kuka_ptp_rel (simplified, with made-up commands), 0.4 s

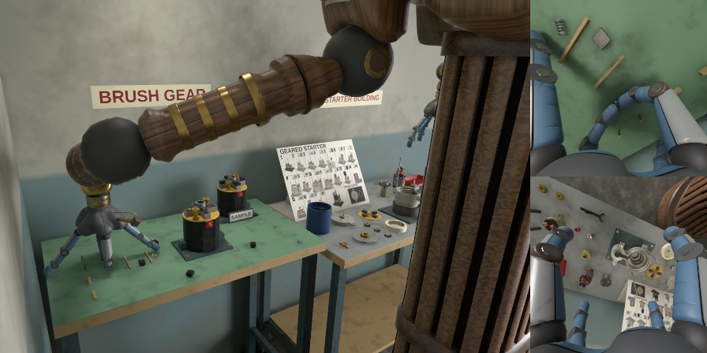R joints 107 65 -77 120 74 -113 -56, 389 -635 1060, 0 0 -100, 44 90 0, 195, tips 0 -110 179, 109 0 179, 0 109 179, -109 0 179. L joints 77 72 -106 83 73 -72 6, 611 606 804, 0 0 -100, -100 8 0, 8, tips 0 14 163, 142 0 161, 0 -14 163, -143 0 160. Torso joints 394. Base. Camera -393 791 1373, 77 -56 -31, -58 -81 3

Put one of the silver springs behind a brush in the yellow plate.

L: PTP_REL {A1 -0.03, A2 -0.01, A3 0.01, A4 -0.06, A5 0.01, A6 0.00, A7 -0.02}
L: GRIP(0.0)
L: SET_thumb({thumb_x 0.0, thumb_y -1.3, thumb_z -1.9})
L: SET_index({index_x -2.6, index_y 0.0, index_z 2.4})
L: SET_middle({middle_x 0.0, middle_y 3.6, middle_z -3.9})
L: SET_ring({ring_x 3.1, ring_y 0.0, ring_z 2.6})
